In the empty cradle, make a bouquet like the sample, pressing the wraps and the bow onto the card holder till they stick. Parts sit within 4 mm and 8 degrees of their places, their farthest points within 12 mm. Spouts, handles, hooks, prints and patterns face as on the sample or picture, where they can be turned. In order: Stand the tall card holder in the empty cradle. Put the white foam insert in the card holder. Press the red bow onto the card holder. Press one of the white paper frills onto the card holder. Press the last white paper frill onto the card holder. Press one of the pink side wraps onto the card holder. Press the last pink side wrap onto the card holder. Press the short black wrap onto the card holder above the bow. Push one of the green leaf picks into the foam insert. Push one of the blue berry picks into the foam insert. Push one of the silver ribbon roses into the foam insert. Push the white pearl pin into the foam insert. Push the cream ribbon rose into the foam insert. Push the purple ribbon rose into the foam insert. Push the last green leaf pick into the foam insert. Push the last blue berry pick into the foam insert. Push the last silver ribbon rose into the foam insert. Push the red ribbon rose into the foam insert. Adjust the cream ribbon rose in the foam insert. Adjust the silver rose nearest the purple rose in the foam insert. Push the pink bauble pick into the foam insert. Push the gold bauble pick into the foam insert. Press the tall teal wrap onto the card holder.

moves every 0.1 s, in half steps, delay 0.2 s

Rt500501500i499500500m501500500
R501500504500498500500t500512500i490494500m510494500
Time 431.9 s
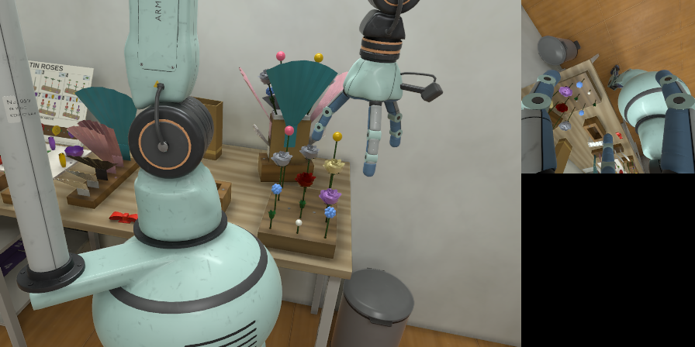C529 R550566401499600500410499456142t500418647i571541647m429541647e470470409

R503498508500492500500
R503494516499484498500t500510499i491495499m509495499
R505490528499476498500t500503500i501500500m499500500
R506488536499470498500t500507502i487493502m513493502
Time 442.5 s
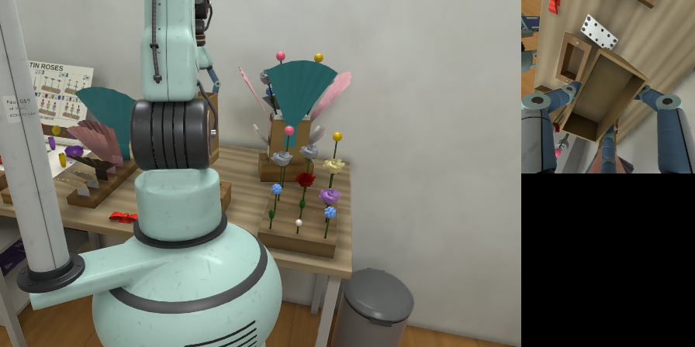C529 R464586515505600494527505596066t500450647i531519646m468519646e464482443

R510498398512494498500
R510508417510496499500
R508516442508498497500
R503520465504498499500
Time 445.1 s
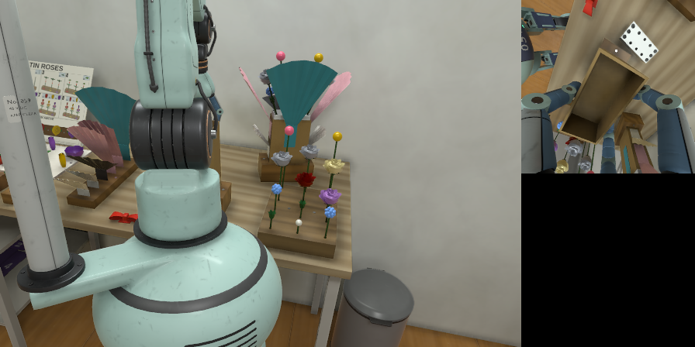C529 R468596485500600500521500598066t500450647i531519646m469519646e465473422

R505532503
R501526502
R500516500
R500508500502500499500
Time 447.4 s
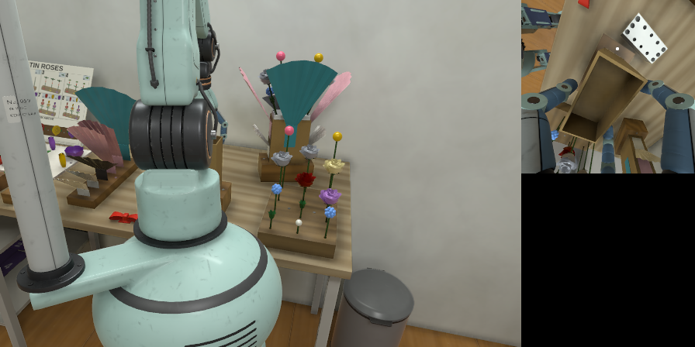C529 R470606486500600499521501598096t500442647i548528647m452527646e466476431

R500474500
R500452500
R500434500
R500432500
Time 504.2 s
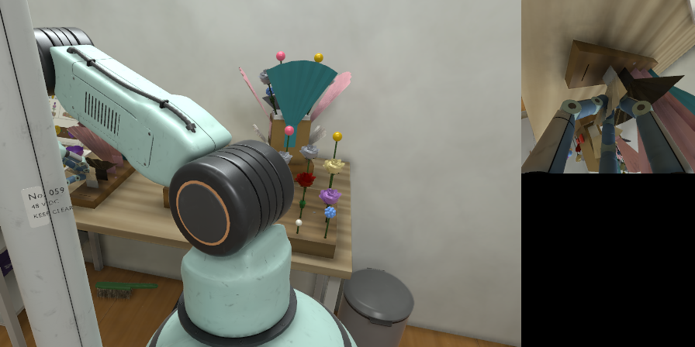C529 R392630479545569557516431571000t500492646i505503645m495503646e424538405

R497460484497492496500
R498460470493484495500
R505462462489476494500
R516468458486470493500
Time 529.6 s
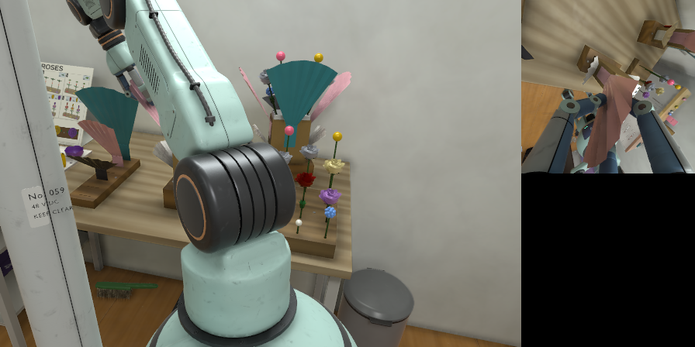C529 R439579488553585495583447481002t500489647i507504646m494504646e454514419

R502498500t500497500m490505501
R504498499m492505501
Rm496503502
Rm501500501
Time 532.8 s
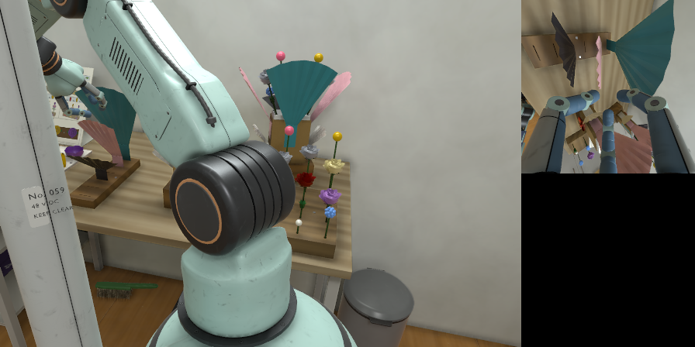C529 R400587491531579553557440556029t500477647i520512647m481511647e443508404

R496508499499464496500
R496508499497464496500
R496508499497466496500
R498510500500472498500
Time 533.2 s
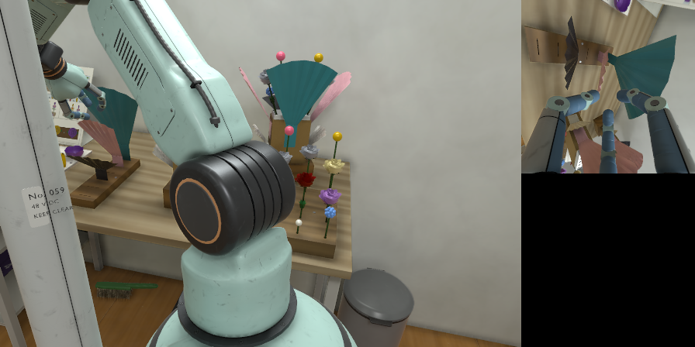C529 R398589491518579559538439570029t500477647i520512647m481511647e447503402

R498514502500478498500
R499512506500486498500
R501512506500492500500
R501510504
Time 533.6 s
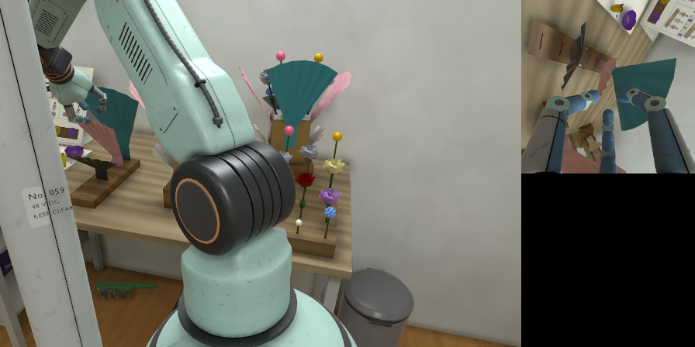C529 R397591492506579561520439577029t500477647i520512647m481511647e450500402

R500504502
hold
R500500502
hold
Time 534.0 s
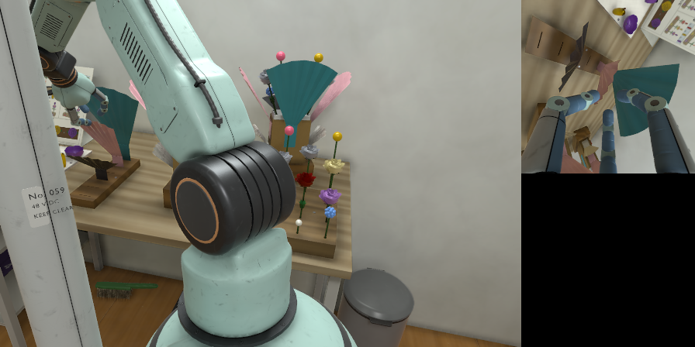C529 R397593493504579561517439578029t500477647i520512647m481511647e450500403

hold
hold
R499508504
R498518511
R500534522500498500500
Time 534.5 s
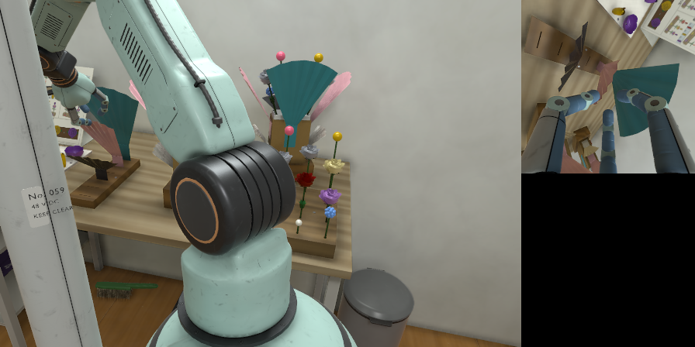C529 R397593493504579561517439578029t500477647i520512647m481511647e450500403

R500546531
R501550536
R501552536
R500546531502500500500
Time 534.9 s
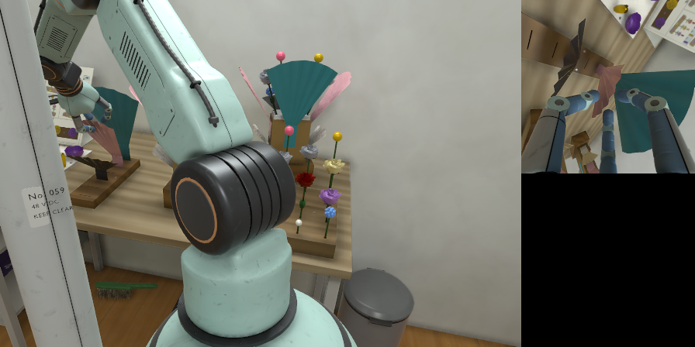C529 R397601498504579561517440578029t500477647i520512647m481511647e448505407

R499540527
R499530516
R500520508
hold
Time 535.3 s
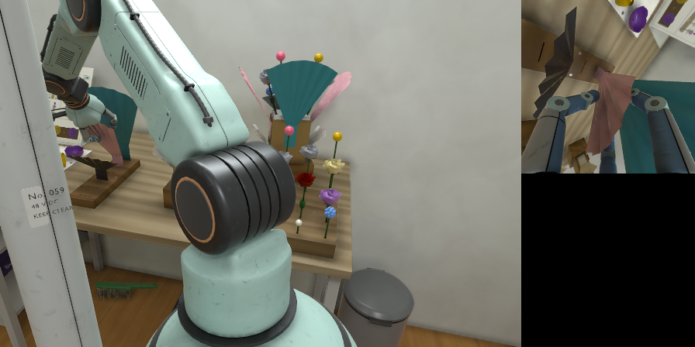C529 R397610504504579561517439578029t500477647i520512647m481511647e445514412

R500502500
R500500500
hold
Rt500506500i495497500m505497500
hold
Rt500506500i495497500m505497500
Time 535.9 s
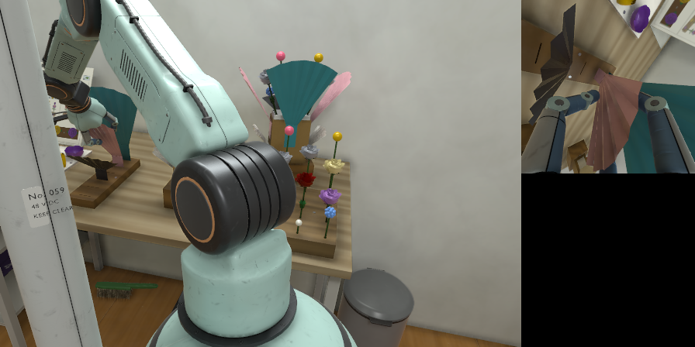C529 R397613505504579561516439577029t500477647i520512647m481511647e445516413

Rt500506500i495497500m506497500
Rt500506500i495497500m505497500
Rt500506500i495497500m506497500
Rt500506499i495497499m506496499
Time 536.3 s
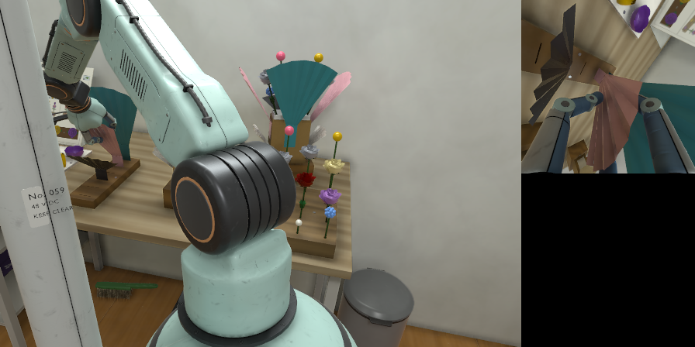C529 R397613505504579561517439577018t500483647i515509647m485509647e445516413

Rt500506499i495497499m506496499
Rt500501499i495497499m506496499
Rm501499499
Ri495496500
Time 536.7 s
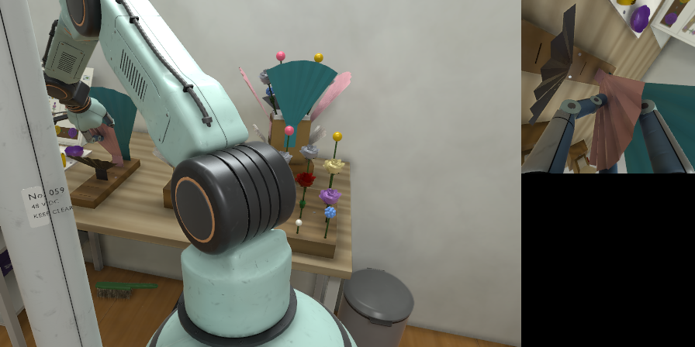C529 R397613505504579561517439577004t500490647i509506647m492505647e445516413

Rt500506498i497497498m505496497
Rt500509496i493496495m510494494
Rt500511495i491494492m513492492
Ri490493493m512492493
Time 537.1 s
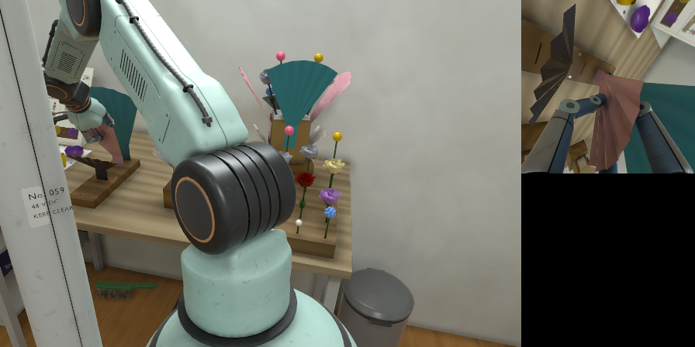C529 R397613505504579561517439577002t500489647i507504648m493505647e445516413

hold
hold
R500490500
R500480500
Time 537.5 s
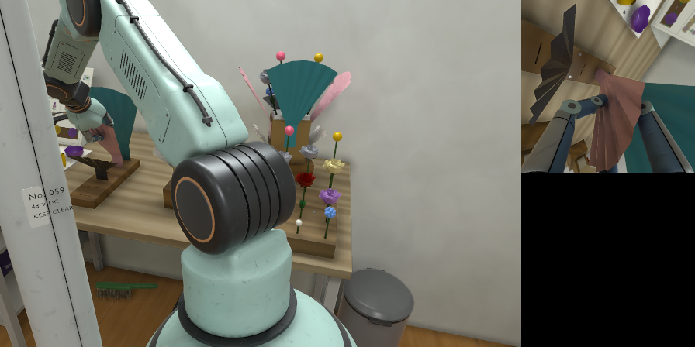C529 R397613505504579561517439577000t500491646i507504646m495504647e445516413

R500470500
R497462496
R489454478500498500500
R483448456500496498500
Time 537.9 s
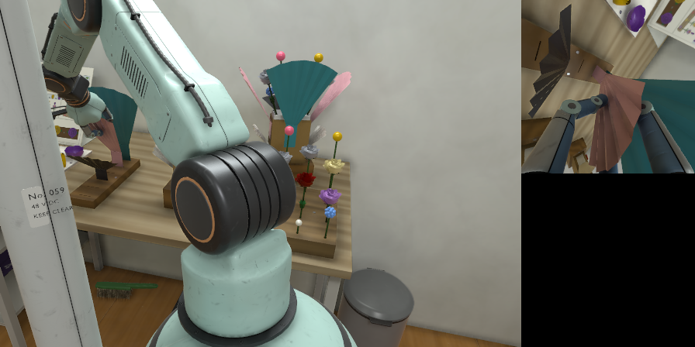C529 R397608505504579561517439577000t500491647i507504646m495504647e445514413

R477440437500494500500
R475432426500492502500
R482426420502490502500
R490424422505490503500
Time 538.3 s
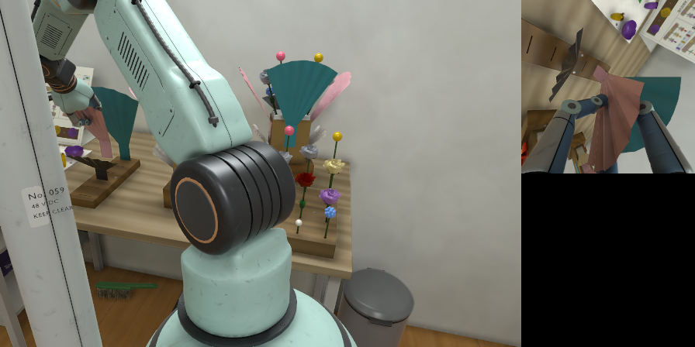C529 R393596495502579562514439578000t500491647i507504646m495504647e447505406

R500418429507488507500
R512412438510484508500
R526408456512480510500
R536406476516478511500
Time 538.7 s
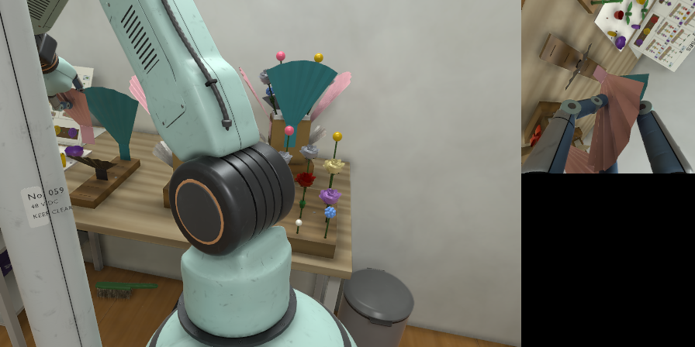C529 R391578479493575566509435576000t500491647i507504646m495504647e454491393

R548408505519476513500
R556414525520474510500
R565420538522472508500
R570428543523470503500
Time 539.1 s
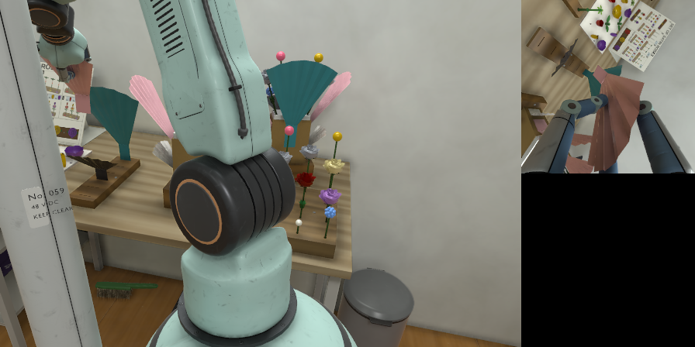C529 R400557476474565572502426567000t500491647i507504646m495504647e471478381

R578436541520470500500
R586442540520470496500
R594452532518470490500
R600464523513468485500
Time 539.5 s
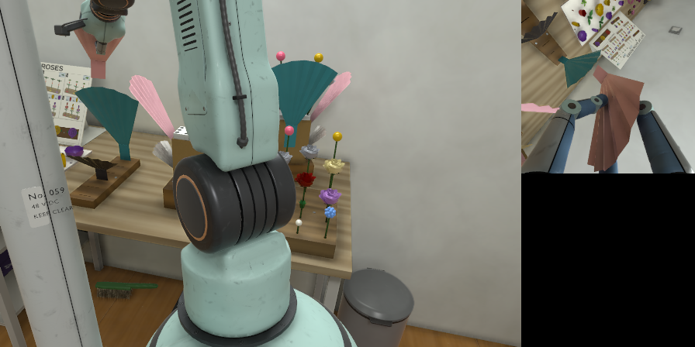C529 R415542485456552573490416554000t500491647i507504646m495504647e484473373

R604480510509468482500
R608490501506470478500
R608500490502474477500
R609508482495476476500
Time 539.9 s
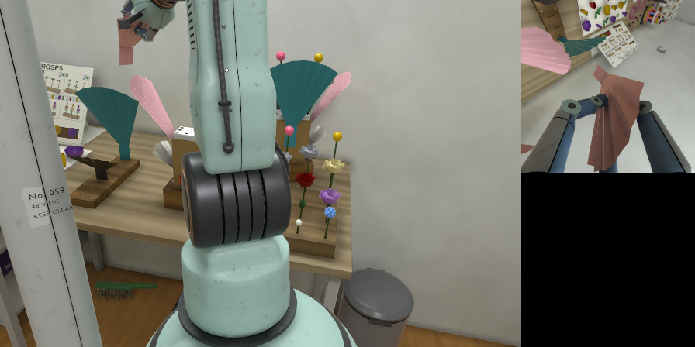C529 R437535488445551566469414541000t500491647i507504646m495504647e490471368

R603514477492476479500
R603518475490478480500
R602522471488478480500
R598524468486478480500
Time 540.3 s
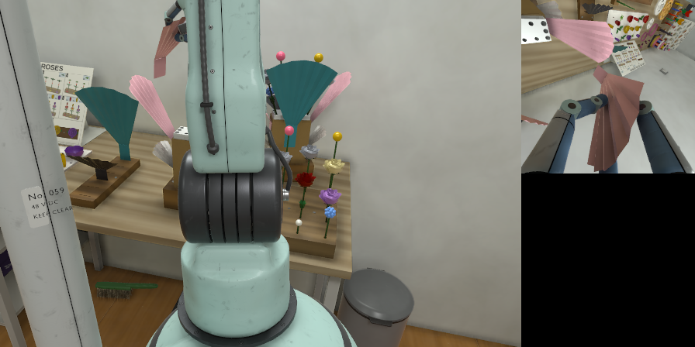C529 R461537483443563553448422535000t500491647i507504646m495504647e491471367

R597528466484478481500
R596532468482478483500
R596540472479476486500
R592548479479474488500
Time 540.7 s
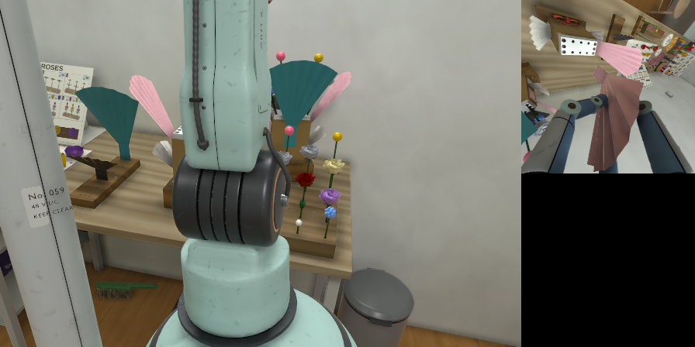C529 R483543475445575537432434533000t500491647i507504646m495504647e493471371

R578560494482472489500
R558572507484472493500
R537586519489474496500
R517592525493478497500
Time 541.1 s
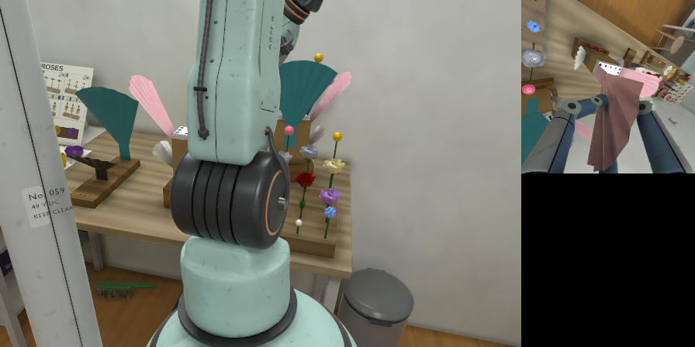C529 R502554471447583515421445527000t500491647i507504646m495504647e500475384

R500580520496486499500
R491564514498492498500
R489544506
R490528502
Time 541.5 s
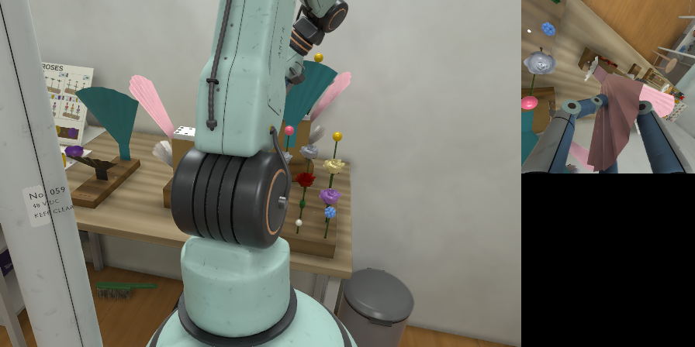C529 R505573475446584502417447519000t500491647i507504646m495504647e507483400

R494516501
R498508500
hold
hold
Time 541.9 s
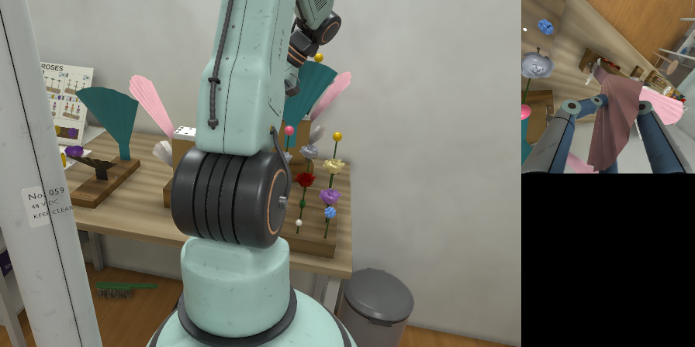C529 R504578475447585502417447518000t500491647i507504646m495504647e507485403

hold
hold
hold
R496504501501500504500
R493506504503500505500
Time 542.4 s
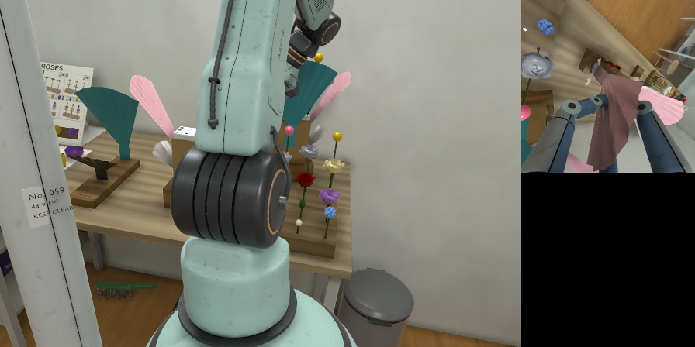C529 R504578475447585502417447518000t500491647i507504646m495504647e507485403

R491508504504502509500
R489508504504504509500
R488506502502502510500
R488502502502500510500
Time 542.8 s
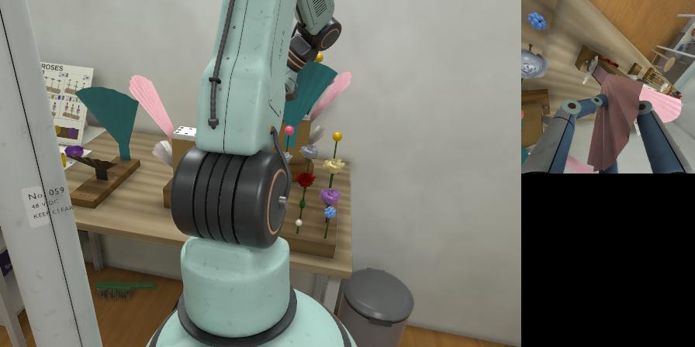C529 R502580476443582504420443518000t500491647i507504646m495504647e508485404

R492498502503500516500
R496498501504500522500
R498498500504500522500
R498500500504500520500
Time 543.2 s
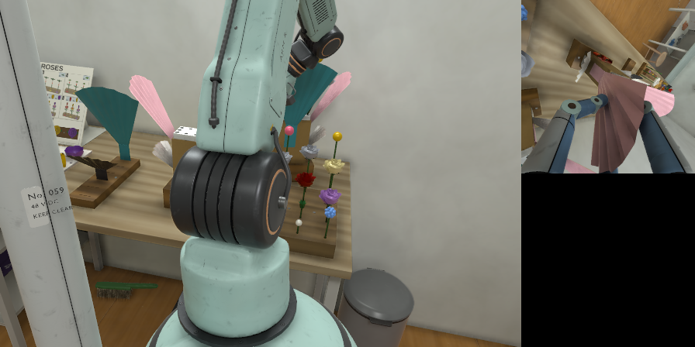C529 R500580477435576506426435517000t500491646i507504646m495504647e509486405

R496500501503500514500
R494498501502500510500i490494494m511494493
Ri490495494
R494500501501500506500i491496494
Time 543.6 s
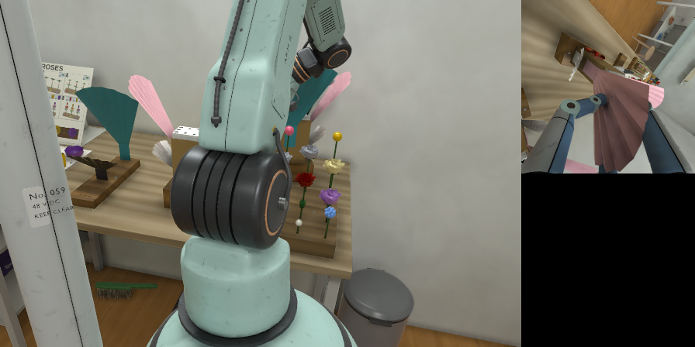C529 R499579477427568508434427515000t500489647i507503646m495503647e512488407

Rm510495494
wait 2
R496502501501500504500
R498502500500500502500
R498502500499500496500
R498502498498500490500
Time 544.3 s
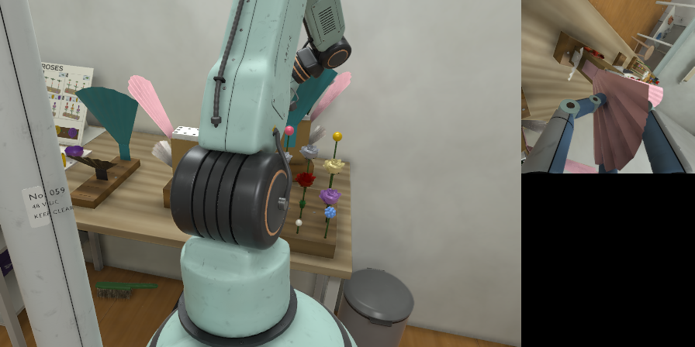C529 R499579477427568508433427515000t500488647i507503646m495503646e512488408

R498500498496500480500t500512494i491495495m509494494
R500500500495500475500i491494495
R498500502495500476500t500510495i490494494m511493493
R498500502496500480500
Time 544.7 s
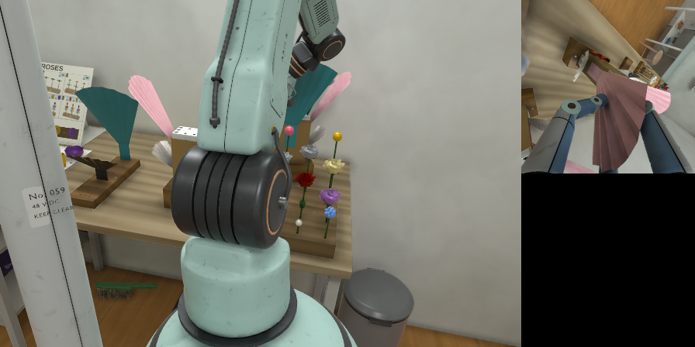C529 R499580476436576506425436517000t500490647i507504646m495504646e509487406

R500500500497500484500
R500500500498500488500
hold
R500500500499500496500
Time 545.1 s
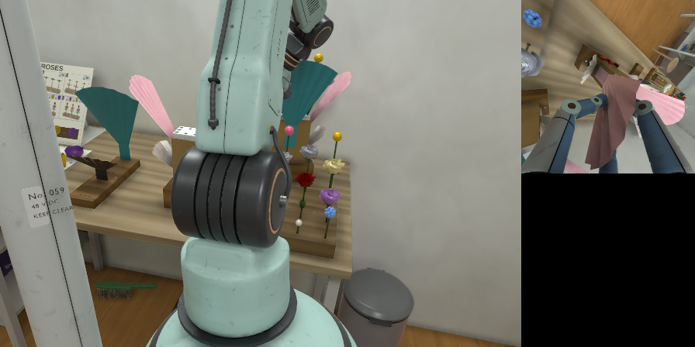C529 R499580477447585504417447518000t500490647i507504646m496504646e506485404

hold
hold
hold
R500500500501500504500t500505498i495497497m505496497
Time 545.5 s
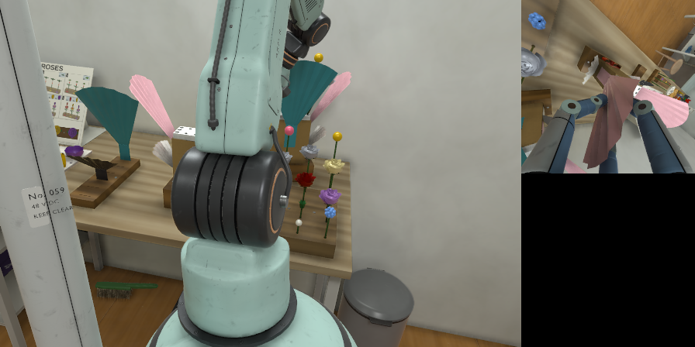C529 R500580477449586503416449519000t500490647i507504646m496504646e505484403

R500500500502500508500t500501500i499500500m501500500
R502500500502500510500t500498500i502501500m498501500
R502500500502500510500t500496500i503502500m496502500
Rt500491499i506504499m490505499
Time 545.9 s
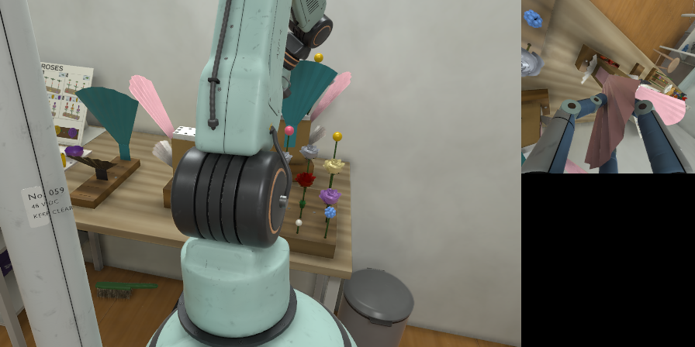C529 R499580477447584504417447519001t500490647i508504646m495504647e506485403

Ri506503500m488506499
R498500500t500496500m489505500
R496498501i503501501
Rt500501500m499500501
